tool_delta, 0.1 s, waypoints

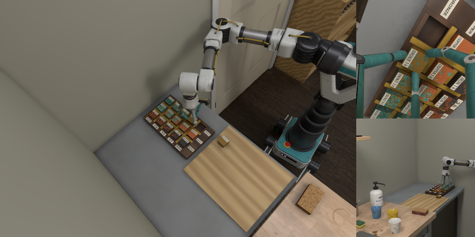R -49 1104 617, 0 100 -3, -71 -3 -70, 40, tips 0 -24 198, 24 13 199, -24 13 199. Base. Camera 1145, -10 87 49, 99 11 0

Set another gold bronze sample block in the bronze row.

R501501503502498500485t500505498i488496497m513495496 B500500500
